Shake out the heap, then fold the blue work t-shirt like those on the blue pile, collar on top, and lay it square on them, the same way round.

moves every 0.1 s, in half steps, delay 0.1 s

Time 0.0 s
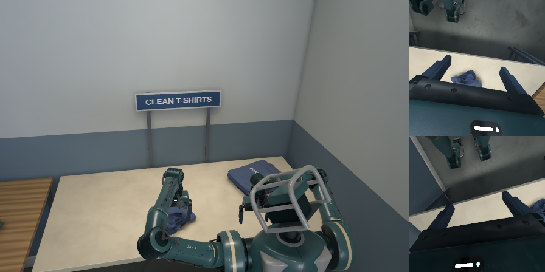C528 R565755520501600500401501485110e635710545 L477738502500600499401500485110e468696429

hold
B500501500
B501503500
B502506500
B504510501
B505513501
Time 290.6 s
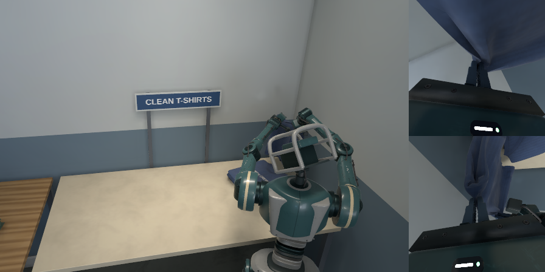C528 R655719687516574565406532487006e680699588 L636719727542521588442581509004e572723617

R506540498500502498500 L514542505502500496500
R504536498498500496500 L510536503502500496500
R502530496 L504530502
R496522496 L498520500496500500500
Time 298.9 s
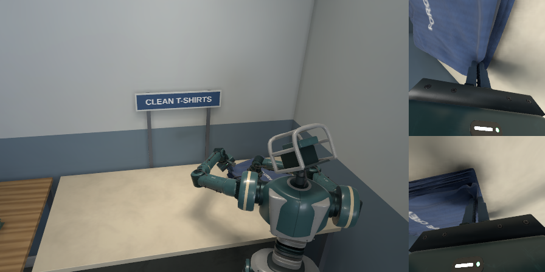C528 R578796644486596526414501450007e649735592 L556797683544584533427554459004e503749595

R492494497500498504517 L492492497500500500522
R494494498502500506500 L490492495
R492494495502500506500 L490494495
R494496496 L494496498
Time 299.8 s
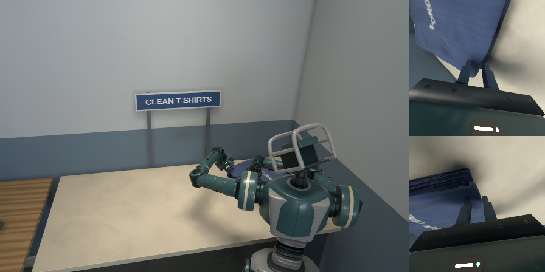C528 R575795643482595526414497449026e651734593 L554795681544584533427554459026e501748594

R496494498500500502500 L496494498
R494486498 L492486495
R492476495502500502500 L488476493
R492468493502500502509 L485470491498500502509
R497460492496500500500 L481462488496500506500
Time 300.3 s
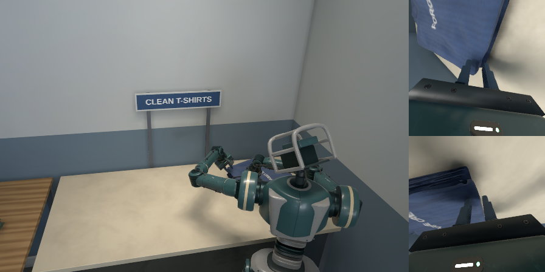C528 R574792643480594527414497449026e651733593 L552792680544584533427554459026e499747593

R503454490492502495513 L483456485493500510517
R505452490490502493500 L483454483491500513500
R507452490490502493509 L483454485491500513509
R509454489490502493500 L485456485491500511500
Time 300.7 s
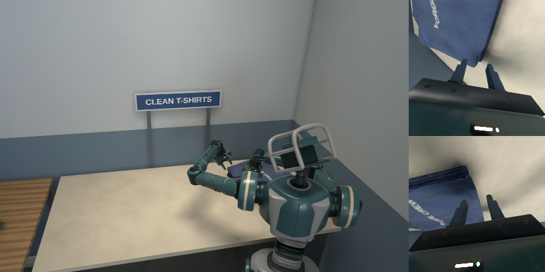C528 R574782641483596523413496450044e650728593 L548783677538588529423547456043e498743593

R511454489490504493510 L487456485491500511510e501474508
R511454491492502493500 L487456485491500511500e503474510
R513454491492502493510 L487456485491500511510e505478510
R515454491492502495500 L487458483491502511500
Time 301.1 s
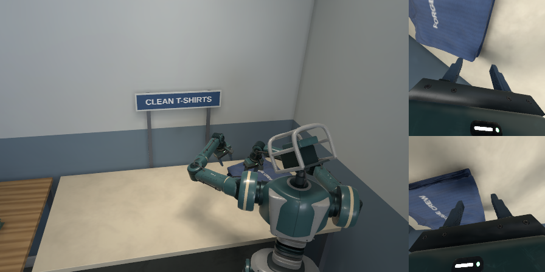C528 R577772638488598517412498452062e649722592 L545773674530593523420537454062e498737594

R517454491492502495510 L489456485491502511510
R521456492490502495500 L489456485491500511500
R525456492490500495510 L489458485491500509510
R527456492492500493500 L487458483491500509500
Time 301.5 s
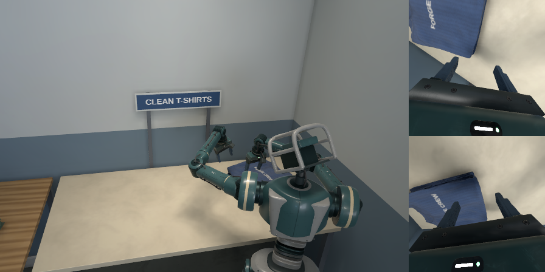C528 R580762636492599510412498453081e649716592 L542763671522596517417527452081e500733597

R529456492492502493510 L489458483491500511510
R531456494492502495500 L489458485491500511500
R533458494492502495508 L489460485491500509508
R531462494492502495500 L491464485491500509500
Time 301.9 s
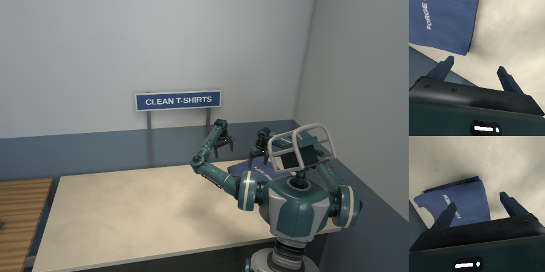C528 R587752635496600505411498454100e651711591 L540754667514598511415517450099e502729599

R527466494494500496503e504490500 L493468487493500510503e510472507
R522474498496500496500e504486498 L495476492494500506500e506472500
R516484497e506486498 L496484494496500504500e500480504
R508492499498500500500e504492500 L498492498
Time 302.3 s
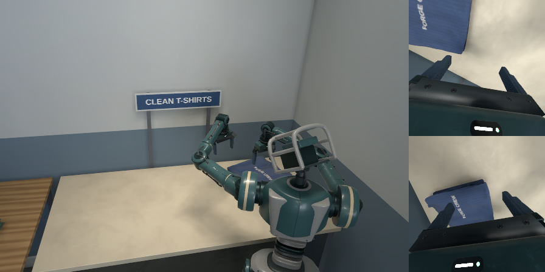C528 R593745634499600500411499455110e652708591 L538747665508600505414510450110e504724601

R502498500498500500500
hold
hold
hold
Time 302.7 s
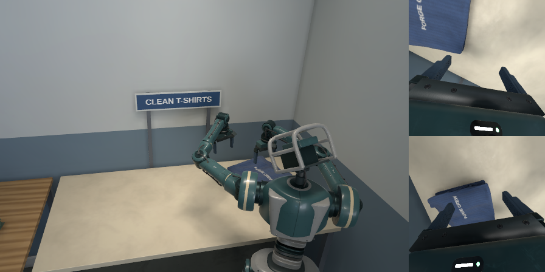C528 R594744634500600499411499455110e653707591 L538746665507600504414508450110e504723601

hold
hold
hold
hold
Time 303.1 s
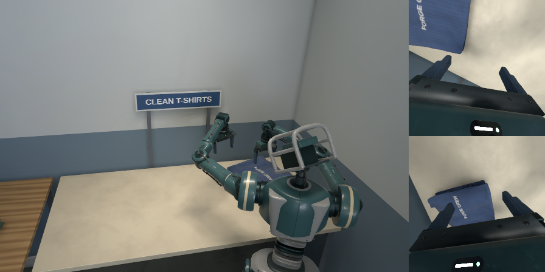C528 R594744634500600499411499455110e653707591 L538746665507600505414508450110e504723601

hold
hold
hold
hold
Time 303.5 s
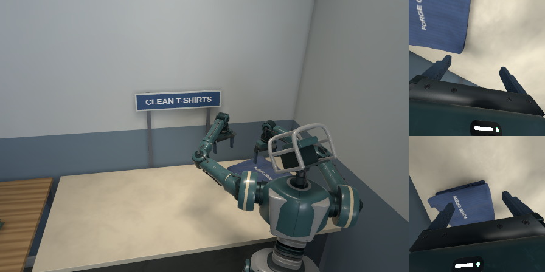C528 R594744634500600499411499455110e653707591 L538746665507600505414508450110e504723601

done
